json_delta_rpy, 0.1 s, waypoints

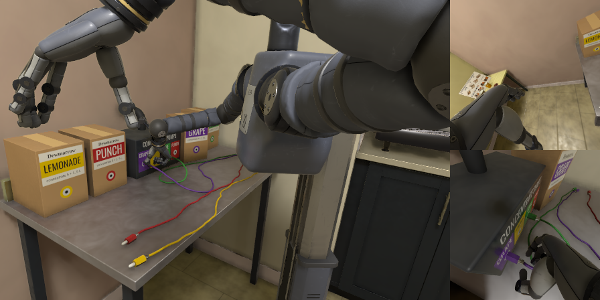R 445 -472 68, 47 -1 -88, -51 -82 -26, 16, tips 17 25 106, 17 69 108, 6 43 74, -10 40 66, -21 39 59. L 386 315 441, 0 0 -100, -100 0 0, 96, tips 15 12 123, 21 -106 124, 4 -106 125, -13 -107 122, -28 -104 102. Base. Camera 237 682 523, -10 -95 -30, -99 8 8

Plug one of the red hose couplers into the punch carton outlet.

{"right": {"position": {"x": -13.3, "y": 41.3, "z": 14.0}, "rotation": {"roll": -1.4, "pitch": 0.3, "yaw": 11.1}, "grip": 0.17, "thumb": {"thumb_x": 0.1, "thumb_y": 0.0, "thumb_z": 0.0}, "index": {"index_x": 0.0, "index_y": 0.3, "index_z": -0.1}, "middle": {"middle_x": 0.0, "middle_y": 0.3, "middle_z": -0.4}, "little": {"little_x": 0.3, "little_y": 0.0, "little_z": 0.1}}, "left": {"position": {"x": -0.3, "y": 0.2, "z": 0.0}, "thumb": {"thumb_x": 0.0, "thumb_y": -0.1, "thumb_z": 0.0}}, "base": {"forward": 0.1, "left": 0.0, "turn_left": 0.0}}
